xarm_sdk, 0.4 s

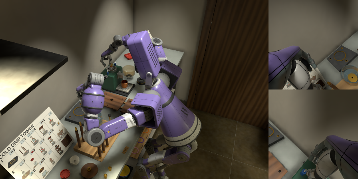R 575 -276 266, -10 8 -99, 96 26 -8, 21, tips 15 29 125, 24 65 126, 6 64 125, -10 40 66. L 418 250 384, 0 0 -100, -99 15 0, 43, tips 15 -18 124, 24 -75 126, 6 -76 125, -10 -40 66. Base. Camera -245 1096 1313, 30 -71 -64, -92 -40 1
right.set_servo_cartesian([574.7, -276.1, 265.7, -175.4, -5.9, 104.4])
right.set_gripper_position(182)
right.move_thumb(14.5, 28.8, 124.6)
right.move_index(24.1, 64.5, 125.7)
right.move_middle(6.0, 64.3, 125.0)
right.move_ring(-9.7, 39.9, 66.0)
left.set_servo_cartesian([418.4, 250.4, 384.4, -179.8, -0.1, -98.6])
left.set_gripper_position(378)
left.move_thumb(14.6, -17.7, 124.0)
left.move_index(23.6, -75.1, 125.6)
left.move_middle(6.1, -75.6, 125.1)
left.move_ring(-9.9, -40.2, 66.2)
base.move(0.0, 0.0, 0.0)

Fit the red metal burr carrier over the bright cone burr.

right.set_servo_cartesian([574.7, -276.1, 265.4, -175.4, -5.9, 104.3])
right.set_gripper_position(187)
right.move_thumb(14.6, 28.7, 124.6)
right.move_index(24.2, 64.5, 125.7)
right.move_middle(6.0, 64.4, 125.8)
right.move_ring(-9.8, 40.1, 65.8)
left.set_servo_cartesian([418.3, 250.4, 384.4, -179.8, -0.1, -98.6])
left.set_gripper_position(373)
left.move_thumb(14.7, -18.6, 124.0)
left.move_index(23.6, -74.5, 125.6)
left.move_ring(-9.9, -40.2, 66.3)
base.move(-25.9, 16.5, 0.0)
